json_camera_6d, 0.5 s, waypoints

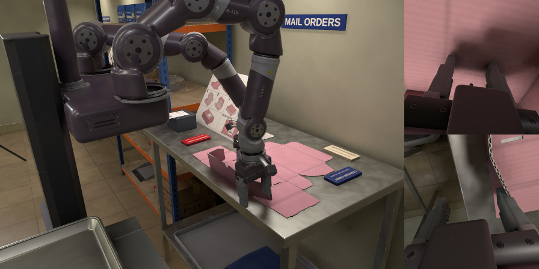R 154 179 913, 12 91 41, 84 -31 45, 75. L 168 111 1171, 4 93 37, -84 23 -49, 50. Base. Camera 560, -4 -93 -37
{"right": {"position": [0.154, 0.179, 0.913], "rotation": [-0.535, -0.288, 0.794, 0.837, -0.309, 0.451], "gripper": 0.075}, "left": {"position": [0.168, 0.111, 1.171], "rotation": [0.538, 0.293, -0.790, -0.842, 0.233, -0.487], "gripper": 0.050}, "base": [0.000, 0.000, 0.000]}

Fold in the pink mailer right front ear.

{"right": {"position": [0.161, 0.160, 0.960], "rotation": [-0.534, -0.292, 0.794, 0.838, -0.311, 0.449], "gripper": 0.055}, "left": {"position": [0.167, 0.118, 1.174], "rotation": [0.538, 0.292, -0.791, -0.842, 0.231, -0.488], "gripper": 0.050}, "base": [0.000, 0.000, 0.000]}
